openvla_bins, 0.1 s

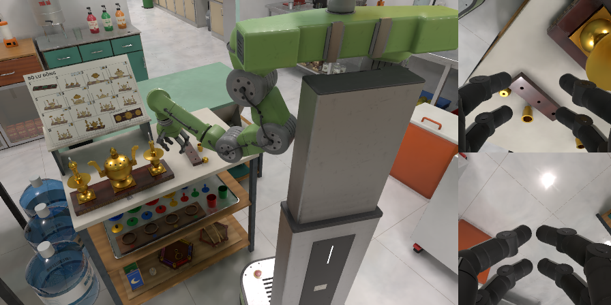R 662 -201 1375, 8 62 78, -97 -12 20, 3, tips 19 -10 146, 18 10 146, -18 10 147, -18 -10 147. L -219 -24 1251, 10 62 78, -95 -17 26, 43, tips 18 30 146, 18 -29 147, -18 -30 146, -18 29 146. Base. Camera 901, -3 -79 -61

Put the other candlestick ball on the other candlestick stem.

128 128 128 128 128 128 7 128 128 128 128 128 128 128 128 128 128 128 128 140 127 141 128 148 145 88 128 128 128 128 128 128 128 128 128 128 128 128 128 128 128
